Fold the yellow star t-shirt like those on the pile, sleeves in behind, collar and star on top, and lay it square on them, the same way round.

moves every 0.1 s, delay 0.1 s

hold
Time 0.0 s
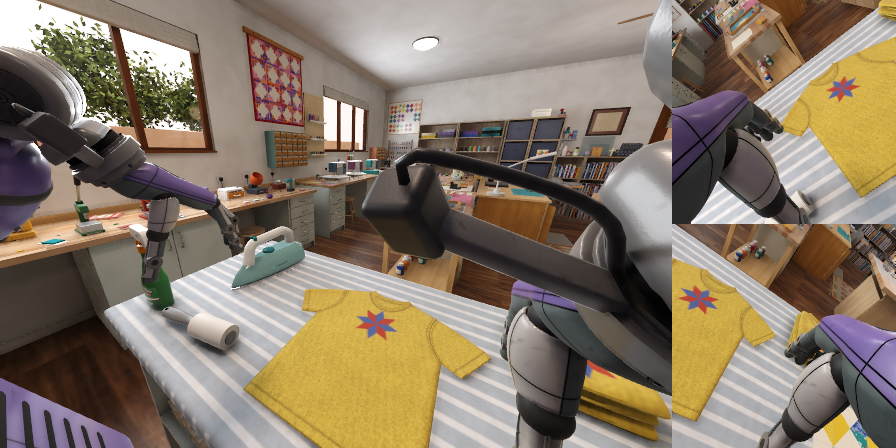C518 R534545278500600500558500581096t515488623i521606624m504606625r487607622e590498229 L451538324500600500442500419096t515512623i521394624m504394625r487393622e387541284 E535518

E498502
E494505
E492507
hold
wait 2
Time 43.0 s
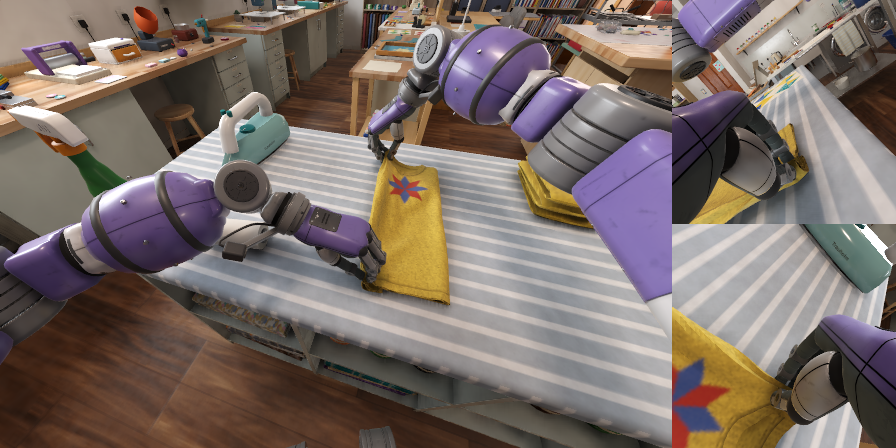C549 R534579376525597500406524525001t516542622i521558626m504558624r487553622e572532305 L512584295541590489413543523000t516456622i520441625m504444624r488448622e408558272 E491549

R496506501499500496500 L498502501
R496507501499500496500 L498502501
R496508501499500496500 L498502501
R496508501499500496500 L498502500
R496507501499500496500 L498502500
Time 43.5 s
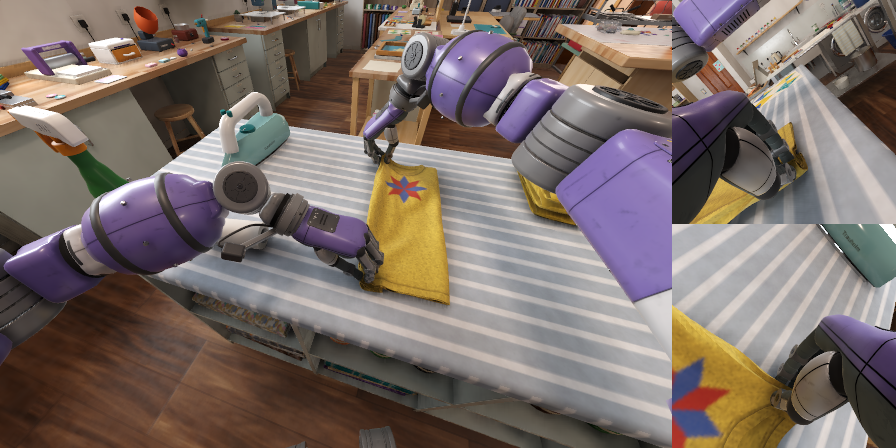C549 R532583376531595499408530525001t516542622i521558626m504558624r487553622e567532306 L511585295541590489413543523000t516456622i520441625m504444624r488448622e408558272 E491549

R496506501499500497500 L498502500
hold
R499501500500500499500
hold
R500500500
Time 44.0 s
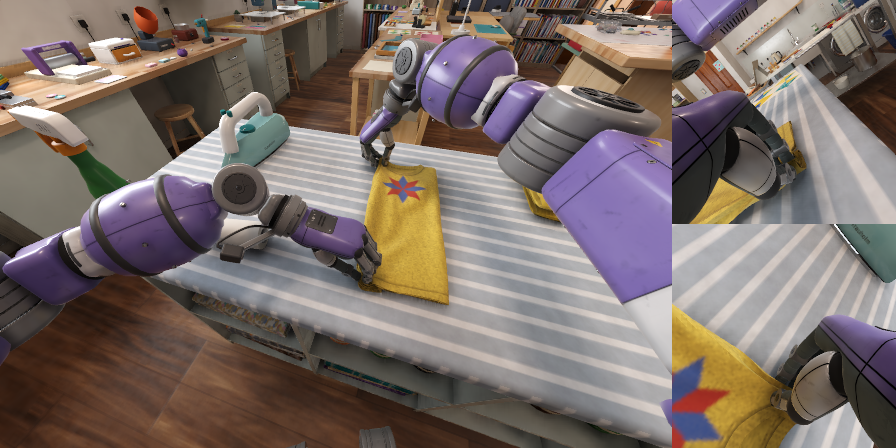C549 R531585377535594498409534524001t516542622i521558626m504558624r487553622e563532307 L510586295541590489413543523000t516456622i520441625m504444624r488448622e407559271 E491549

Rt504535480m500488495 Lt505468481i500524489
R500500501t502524488i499483492m500494497r500504501 Lt503479489i500516493m500505497r500495500
R499499501t500500499i500500498m500505500r500512501 L499499500t500502499i501500499m500493500r500488500
Rt499483502i500512500m501512501r501517500 L499498501t499519502i501489500m500485501r500485500
R499498500t499479502i500513500m501512500 L498498501t499523503i501487501m500485501r500490499
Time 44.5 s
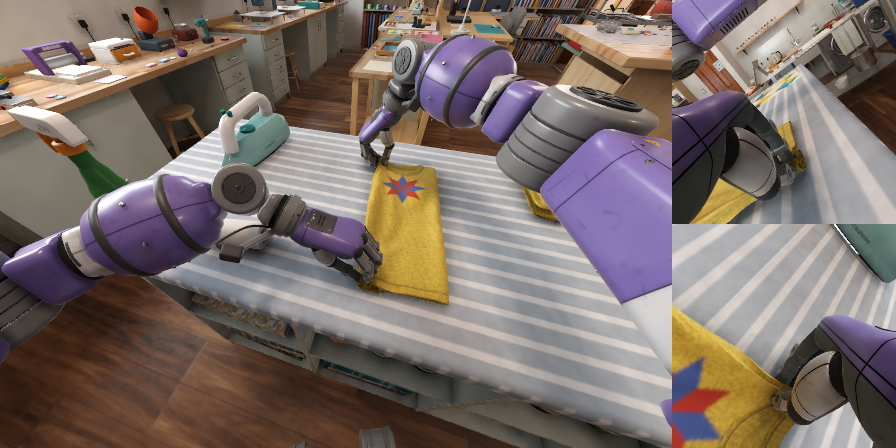C549 R531584377535594498409534524005t516541622i521560625m504561625r487561622e563532307 L510585295541590489413543523002t516457621i520441625m504440624r488440622e407559271 E491549

R499499500t499479502i500512501m500509501r500508499 Lt499521503i500488501r500491500
R499499500t500492500i500504500m500503500 L499499500t500508501i500495500m500497500
R498499501t500499500 L499499500t500505501i500499500r500496500
L498499500t500504500i500501500
R498499500 Lt500504500
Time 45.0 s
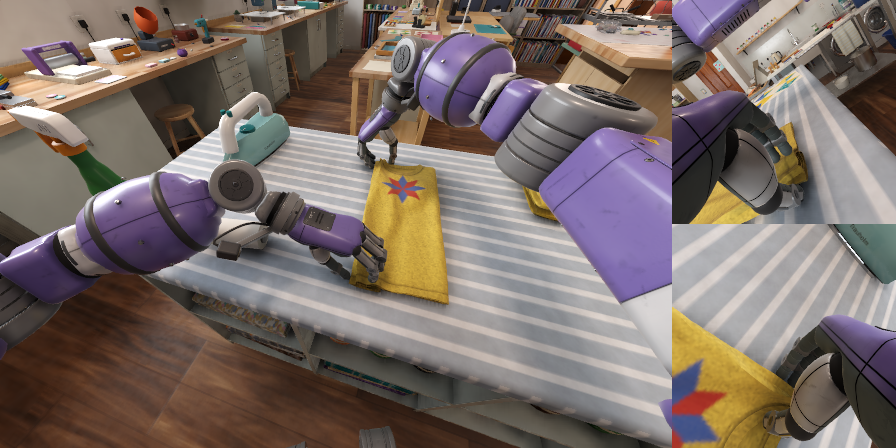C549 R530584377535594498409534524036t515521624i521572625m504572625r487572621e562532307 L509584296541590490413543523034t515476624i521428625m504428625r488429622e407558271 E491549

R499499500 L499499500
R499498500 L499499500
R499498501 L499498501
R498495501500500502500 L498495501500500501500t500499500
R497491501501500504500 L496491501500500502500t500498500
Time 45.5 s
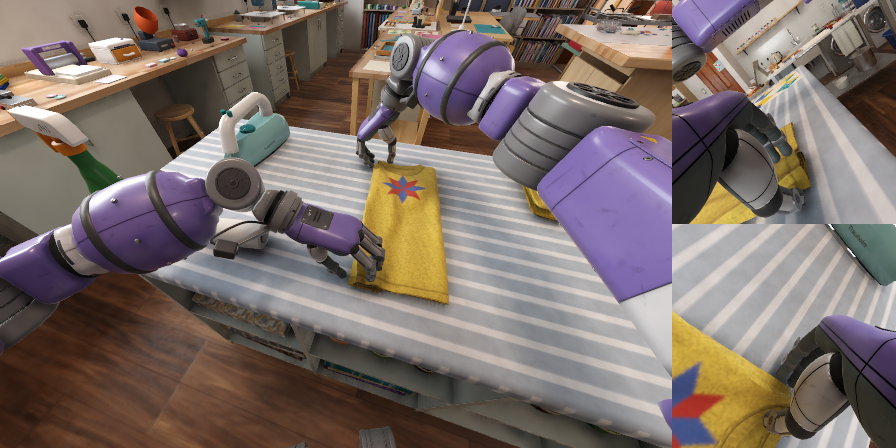C549 R529583377535594498409534524035t515522624i521572625m504571625r487572621e562532307 L509584296541590489412543523037t515480624i521429625m504428625r488428621e407558271 E491549

R496486501502500506500e508494499 L494486501501500504500
R495482501502500507500e508492499 L493482502501500505500
R495479501502500509500e510493498 L492478502502500506500
R495479501502500509500e509496498 L492478502502500506500
R495478502502500509500e507495498 L492478503502500506500
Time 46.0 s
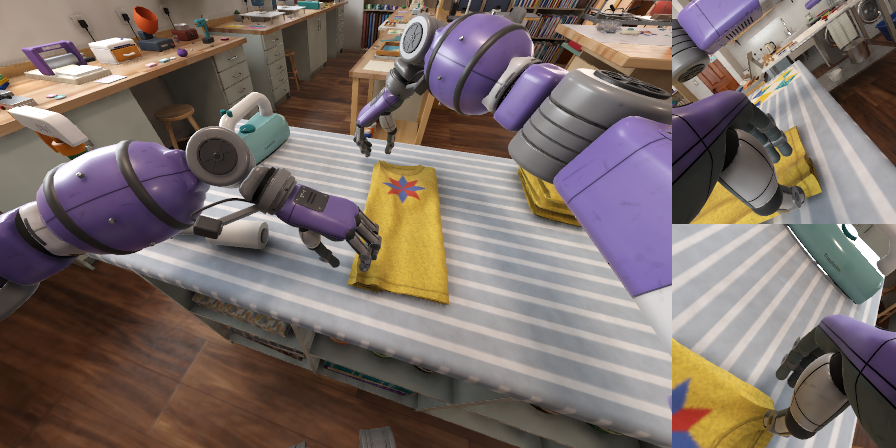C549 R527575378523597501406522525035t515522624i521572625m504571625r487572621e565529307 L505575297534594491409535524035t515478624i521429625m504428625r488428621e405551273 E491549

R494480502502500509500e506496498 L492479502501500506500
R495484501502500507500e506497499 L493483502501500505500
R496487501502500506500 L495486501501501504500
L497493501
R500498500
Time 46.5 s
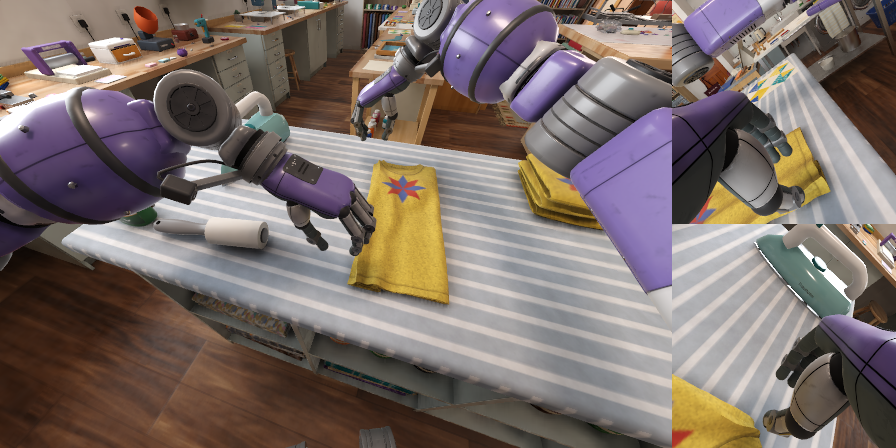C549 R524566379510599505404508526035t515522624i521572625m504571625r487572621e568527306 L501566297526596493407526525035t515478624i521429625m504428625r488428621e405542275 E491549

hold
R500500500
hold
R500500499t500499500i500501500m500501500r500501500 L501500500500499500500t500501500i500499500m500499500r500499500
R505500494499504501500 L502500504499496501500
R511500489499507502500t500498500i500502500m500503500r500503500 L504500509498492502500t500502500i500497500m500498500r500497500
R515501485499510503500m500502500 L506500513497490503500t500502500i500498500r500498500e503491504
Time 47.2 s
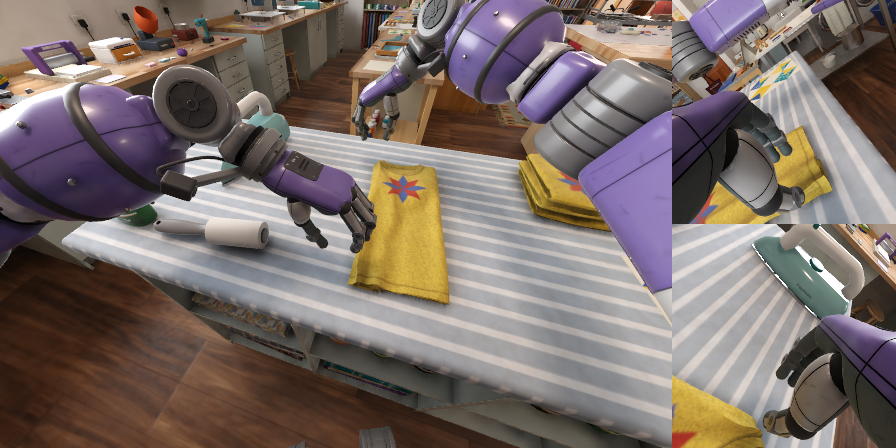C549 R525566377509599504405508529036t515521624i521572625m504572625r487573621e571527305 L502566299525597493406526521036t515479624i521428625m504427625r487427621e405542275 E491549

R516501483498511504500t500498500i500502500m500502500 L506500514497489503500t500503500i500497500m500498500r500497500
R517501481498513504500t500497500i500502500m500502500r500502500 L506500516497487503500m500498500
R517501479498513504500i500502500m500502500 L507501515497486503500t500503500i500498500m500497500r500498500
R518500478498514504500t500497500i500503500m500503500r500503500 L507501516497486503500t500503500i500498500r500498500
R519500478498514505500 L507501517497486503500i500498500m500498500r500498500
